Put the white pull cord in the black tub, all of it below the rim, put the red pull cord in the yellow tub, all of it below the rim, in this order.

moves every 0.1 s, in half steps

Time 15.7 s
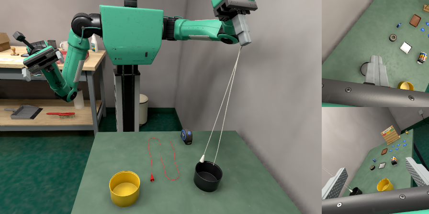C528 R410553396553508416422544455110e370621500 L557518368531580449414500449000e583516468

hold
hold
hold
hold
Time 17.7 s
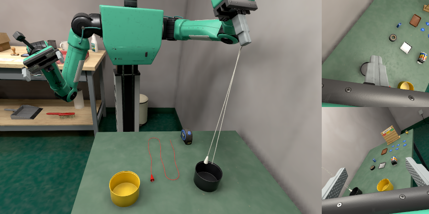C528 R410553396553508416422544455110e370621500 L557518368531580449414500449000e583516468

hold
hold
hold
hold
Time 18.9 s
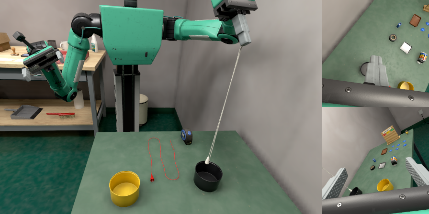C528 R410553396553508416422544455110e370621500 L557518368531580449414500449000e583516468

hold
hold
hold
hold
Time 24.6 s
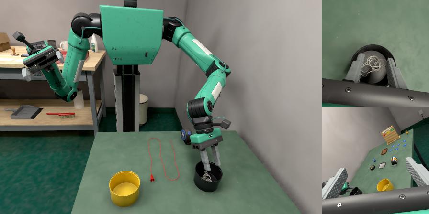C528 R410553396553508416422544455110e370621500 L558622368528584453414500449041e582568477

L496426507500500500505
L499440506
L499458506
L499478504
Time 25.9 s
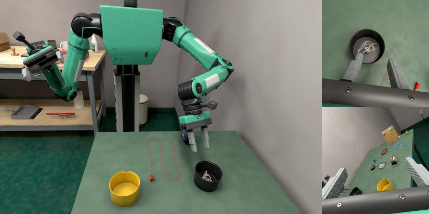C528 R410553396553508416422544455110e370621500 L545612378524584451410500456046e586566480

L412520567502518500500
L416528566502516500500e494520507
L419540562502516500500
L422548559502516500500
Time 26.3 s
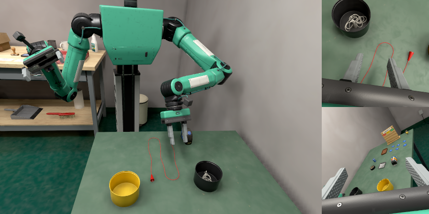C528 R410553396553508416422544455110e370621500 L527618392518584449405500468046e586570482

L431554552502516500500
L445550545500514500500
L460542532500510502500
L475528521500506502500
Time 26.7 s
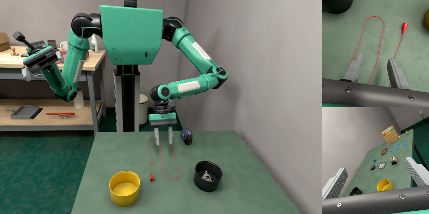C528 R410553396553508416422544455110e370621500 L514629401512585448403500477046e582577485

L490512510
L497504505
hold
hold
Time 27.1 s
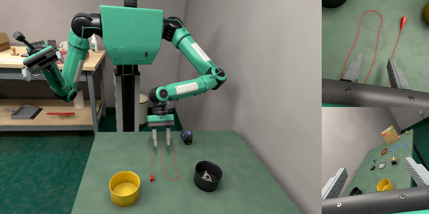C528 R410553396553508416422544455110e370621500 L513631402511585448402500478046e582579485

L502506500510500502496
L502518500518500504491
L500526498523500505500
L500530500527500506495
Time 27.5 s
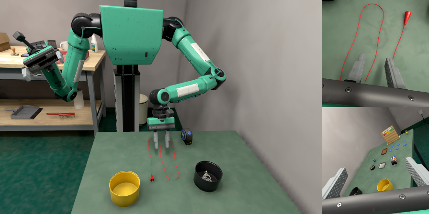C528 R410553396553508416422544455110e370621500 L513635402510590458402500478037e580578483

L500530502531500507500
L499532504531500507500
L501532504525500508500
L501530504519500506500
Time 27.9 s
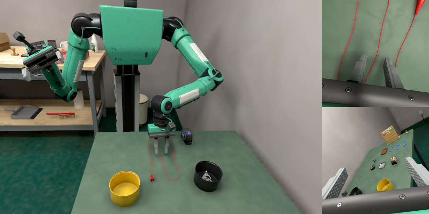C528 R410553396553508416422544455110e370621500 L513642402505597478402500478032e576579480

L501524504512500503500
L499516504
L500508502
hold
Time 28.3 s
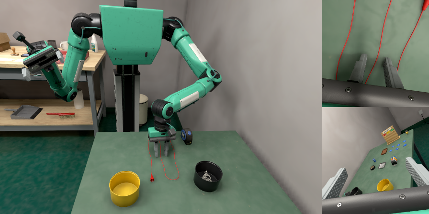C528 R410553397553507416422544455110e370621500 L513645402504598483402500478032e574580479

hold
L500506502500500500468
hold
hold
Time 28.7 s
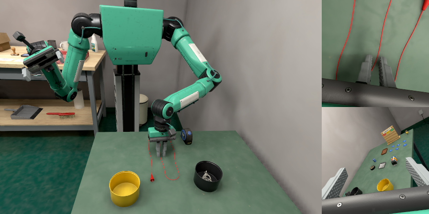C528 R410553396553508416422544455110e370621500 L513645402504599483402500478003e574580479

L502506502
hold
hold
L500488498488500497500
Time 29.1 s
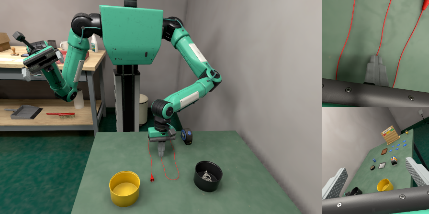C528 R409553396553508416422544455110e370621500 L513645402504598483402500478000e574580479

L502466492479500495500
L499438485475500494500
L496416479475500494500
L492398470473502494500e514460483
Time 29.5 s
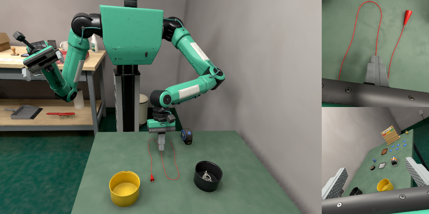C528 R410553396553507416422544455110e370621500 L512631398508593465402500478000e577577479

L492390463473506494500
L492386461475508494500
L492384463477506495500
L491384465484506497500
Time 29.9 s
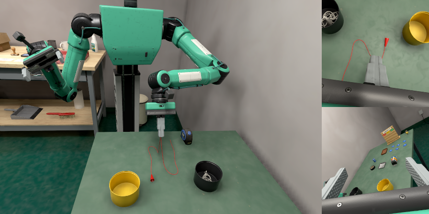C528 R410553396553508416422544455110e370621500 L510608390509585448401500483000e579567475

L489386467492508498500
L489386467496508501500
L488388469496506501500
L490388469496506499500
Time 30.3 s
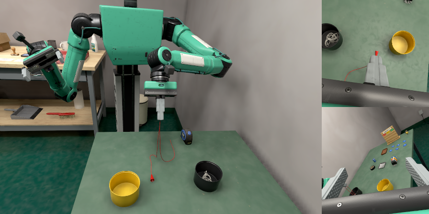C528 R410553396553508416422544455110e370621500 L508584382506583445401500488000e578556469

L488386469498506500500
L488388469498506500500
L491388467496508499500
L491388467496508501500
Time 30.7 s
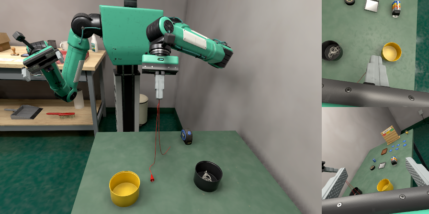C528 R409553396553508416422544455110e370621500 L506560375504582443400500494000e573543462

L490386469496506501500
L490386473496506499500
L487386477496506499500
L487384483496506501500
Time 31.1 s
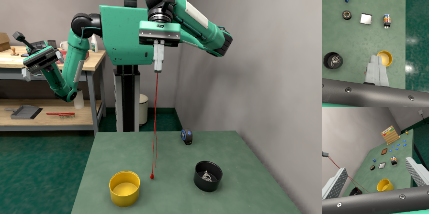C528 R409553396553508416422544455110e370621500 L503537368501581441400500498000e567529458

L486386489496508501500
L486412491496508499500
L482442488498506500500
L479462483498506500500
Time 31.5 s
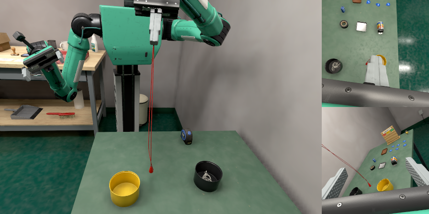C528 R409553396553508416422544455110e370621500 L499520365498580440400500503000e561518455

L477470483498506502500
L474482480498508500500
L472492479500508500500
L470498477500506500500
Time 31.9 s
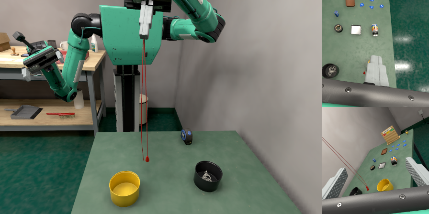C528 R409553396553508416422544455110e370621500 L493517360495580440400500508000e554514453

L470498477498506500500
L472498479498506500500
L475498482500506502500
L479498485500506502500
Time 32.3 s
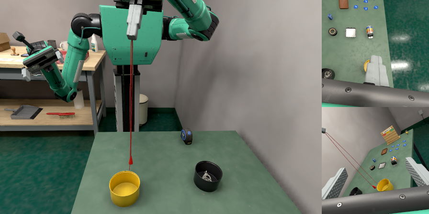C528 R409553396553508416422544455110e370621500 L487517355492580441401500513000e547513451

L481498486498508500500
L482498488498508500500
L486498491500506500500
L489496494500506500500
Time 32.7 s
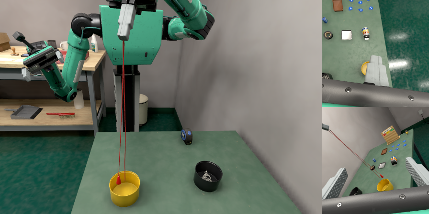C528 R409553396553508416422544455110e370621500 L483517351489580441402500518000e542512450

L493496496500506500500
L494498499
hold
hold
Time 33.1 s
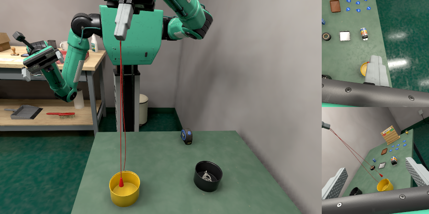C528 R409553396553508416422544455110e370621500 L482517350488580441402500520000e540511450

hold
hold
hold
hold
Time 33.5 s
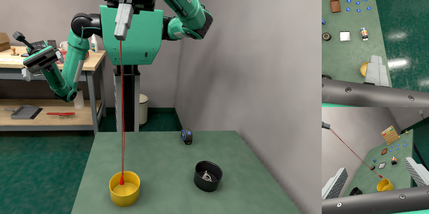C528 R409553396553508416422544455110e370621500 L482517351488580441402500520000e541511450

hold
hold
hold
hold
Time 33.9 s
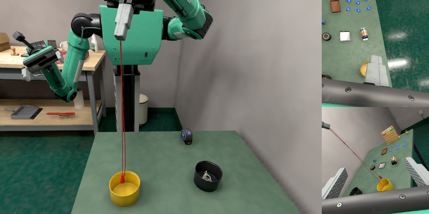C528 R409553396553508416422544455110e370621500 L482517351488580441402500520000e541511450

hold
hold
hold
hold
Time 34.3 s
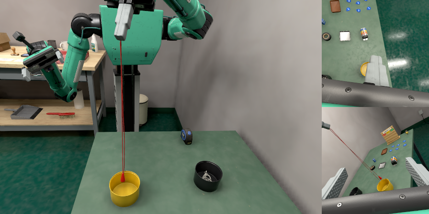C528 R409553396553508416422544455110e370621500 L482517351488580441402500520000e541511450

hold
hold
hold
hold
